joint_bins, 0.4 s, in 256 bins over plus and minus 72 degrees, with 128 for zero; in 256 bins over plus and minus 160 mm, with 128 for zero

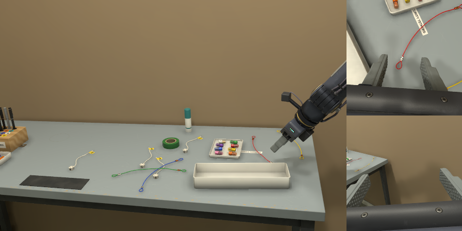R joints 14 18 2 144 106 63 5, 379 -64 216, 54 84 -7, 84 -54 4, 110. L joints -27 41 -84 129 138 0 91, 279 524 73, 3 61 -79, 100 -6 0, 52. Torso joints 522. Base. Camera -822 68 641, 73 58 -36, 60 -80 -7

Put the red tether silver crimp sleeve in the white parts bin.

128 128 128 128 128 128 128 255 142 136 136 124 132 133 132 60 128 128 128 128
